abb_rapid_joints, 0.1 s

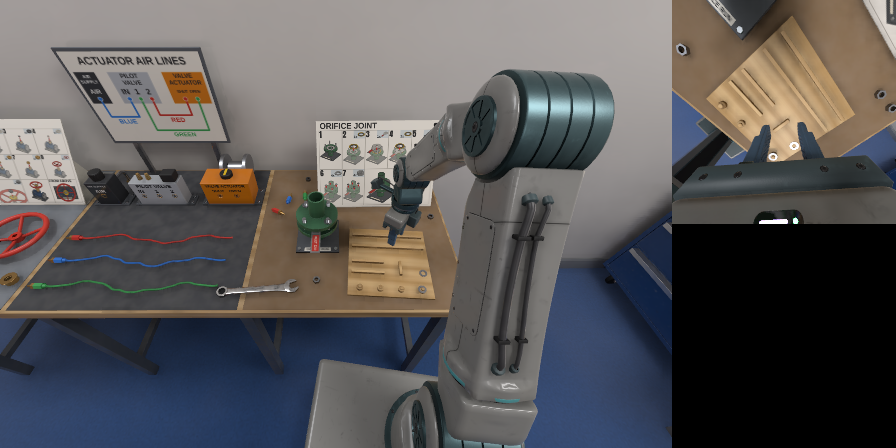R joints -3 28 6 113 -4 39 -50, 516 65 128, 0 1 -100, 88 -48 0, 38. Torso joints 534. Base. Camera 1 162 741, 65 10 -75, 14 -99 0
MoveAbsJ [-2.9,28.0,6.2,113.3,-4.2,38.9,-49.6], vmax, fine, tool0;
g_MoveTo 38.0;
Set_torso [533.6];
Set_base [0.0,0.0,0.0];

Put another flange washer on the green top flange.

MoveAbsJ [2.7,28.8,5.8,118.1,-5.0,33.3,-55.7], vmax, fine, tool0;
Set_base [-0.1,0.0,0.0];
